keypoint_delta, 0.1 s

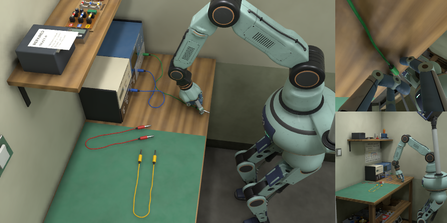R 104 1199 1067, 34 94 0, 94 -34 0, 45, tips 0 28 102, 27 15 147, -28 14 148. Base. Camera 1211, -2 75 66, 100 2 0

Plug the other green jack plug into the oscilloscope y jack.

R500500500496501500504498500t500500500i501500499m501502498 B500500500
